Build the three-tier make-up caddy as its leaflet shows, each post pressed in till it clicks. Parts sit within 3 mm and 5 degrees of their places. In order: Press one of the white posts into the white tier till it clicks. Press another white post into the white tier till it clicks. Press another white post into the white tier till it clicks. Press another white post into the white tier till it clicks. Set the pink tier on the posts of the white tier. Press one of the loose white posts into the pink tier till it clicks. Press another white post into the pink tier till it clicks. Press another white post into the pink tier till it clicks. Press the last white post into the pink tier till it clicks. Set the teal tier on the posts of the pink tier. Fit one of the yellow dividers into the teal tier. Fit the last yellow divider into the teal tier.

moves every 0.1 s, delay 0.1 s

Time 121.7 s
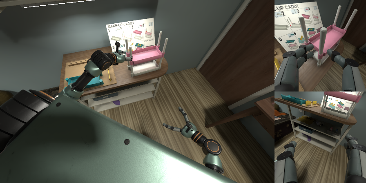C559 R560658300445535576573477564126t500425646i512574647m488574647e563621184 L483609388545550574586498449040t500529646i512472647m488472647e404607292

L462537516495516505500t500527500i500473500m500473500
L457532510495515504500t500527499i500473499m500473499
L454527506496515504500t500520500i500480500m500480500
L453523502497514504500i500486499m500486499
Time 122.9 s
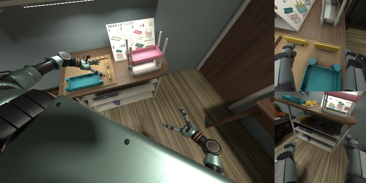C559 R560658300445535576573477564126t500425646i512574647m488574647e563621184 L426641389566568532544499410126t500575646i512426646m488426646e381572296

L449506477500508501500
L452504475500507501500
L455502475500506501500
L464500479500505501500
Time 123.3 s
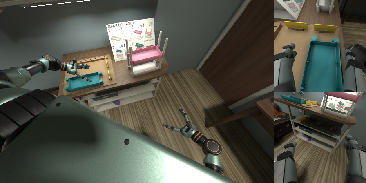C559 R560658300445535576573477564126t500425646i512574647m488574647e563621184 L404645380568569525534500406126t500575646i512426646m488426646e380569296

L476500484
L489499491499502500500
hold
L500499499500500500500
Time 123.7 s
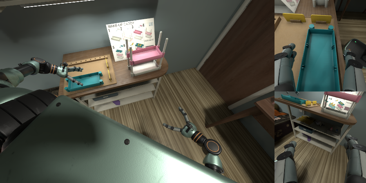C559 R560658300445535576573477564126t500425646i512574647m488574647e563621184 L393645373569569521529500404126t500575646i512426646m488426646e380568296

hold
hold
hold
hold
L502498499
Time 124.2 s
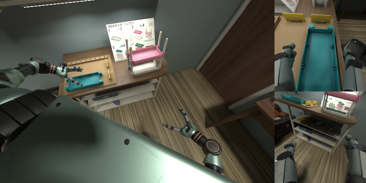C559 R560658300445535576573477564126t500425646i512574647m488574647e563621184 L393645373569569521529500404126t500575646i512426646m488426646e380568296

hold
hold
hold
L500505499
